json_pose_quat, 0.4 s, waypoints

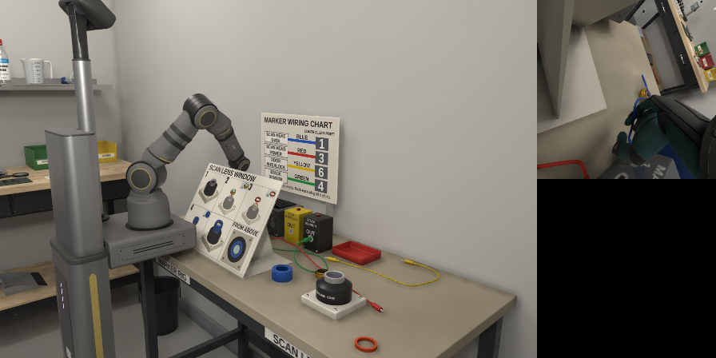R 420 65 59, 26 -17 -95, -35 90 -26, 7, tips 14 26 90, 15 53 92, 5 37 63. Base. Camera -477 -1249 531, 62 75 -21, 77 -64 0
{"arm": {"position": [0.420, 0.065, 0.059], "rotation": [0.113, -0.194, 0.968, -0.110], "gripper": 0.007, "thumb": [0.014, 0.026, 0.090], "index": [0.015, 0.053, 0.092], "middle": [0.005, 0.037, 0.063]}, "base": [0.000, 0.000, 0.000]}

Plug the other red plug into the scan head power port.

{"arm": {"position": [0.419, 0.065, 0.059], "thumb": [0.015, 0.025, 0.091]}, "base": [0.000, -0.017, 0.000]}
